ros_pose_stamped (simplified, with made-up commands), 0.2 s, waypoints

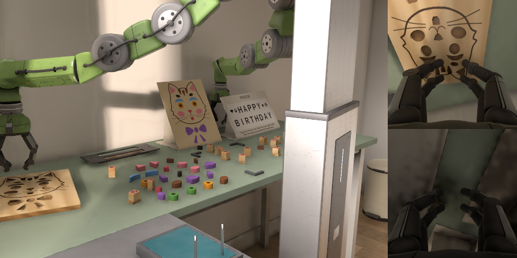R 528 -474 812, 4 -3 -100, -98 -18 -3, 32, tips 18 -24 147, 18 24 147, -18 24 146, -18 -24 147. L 583 499 835, 0 0 -100, 58 82 0, 34, tips 18 25 147, 18 -25 146, -18 -25 146, -18 25 146. Base. Camera -449 1031 1170, 59 -78 -22, -80 -60 0
right_pose: {position: {x: 0.5282, y: -0.4741, z: 0.8124}, orientation: {x: -0.766, y: 0.642, z: -0.023, w: 0.003}}
right_gripper: {position: 0.0317}
right_thumb: {thumb_x: 0.0183, thumb_y: -0.0239, thumb_z: 0.1468}
right_index: {index_x: 0.0184, index_y: 0.0237, index_z: 0.1470}
right_middle: {middle_x: -0.0184, middle_y: 0.0239, middle_z: 0.1465}
right_ring: {ring_x: -0.0184, ring_y: -0.0240, ring_z: 0.1465}
left_pose: {position: {x: 0.5830, y: 0.4990, z: 0.8346}, orientation: {x: 0.303, y: 0.953, z: 0.000, w: 0.002}}
left_gripper: {position: 0.0338}
left_thumb: {thumb_x: 0.0184, thumb_y: 0.0251, thumb_z: 0.1468}
left_index: {index_x: 0.0184, index_y: -0.0246, index_z: 0.1464}
left_middle: {middle_x: -0.0184, middle_y: -0.0247, middle_z: 0.1464}
left_ring: {ring_x: -0.0184, ring_y: 0.0248, ring_z: 0.1464}
base: {forward: 0.0000, left: 0.0000, turn_left: 0.000}

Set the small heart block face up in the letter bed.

right_pose: {position: {x: 0.5282, y: -0.4740, z: 0.8125}, orientation: {x: -0.766, y: 0.642, z: -0.023, w: 0.003}}
right_middle: {middle_x: -0.0184, middle_y: 0.0240, middle_z: 0.1464}
right_ring: {ring_x: -0.0184, ring_y: -0.0241, ring_z: 0.1464}
left_pose: {position: {x: 0.5830, y: 0.4989, z: 0.8346}, orientation: {x: 0.303, y: 0.953, z: -0.001, w: 0.002}}
left_thumb: {thumb_x: 0.0184, thumb_y: 0.0259, thumb_z: 0.1467}
left_index: {index_x: 0.0184, index_y: -0.0247, index_z: 0.1463}
left_middle: {middle_x: -0.0184, middle_y: -0.0247, middle_z: 0.1463}
left_ring: {ring_x: -0.0184, ring_y: 0.0253, ring_z: 0.1464}
base: {forward: 0.0001, left: 0.0000, turn_left: 0.000}
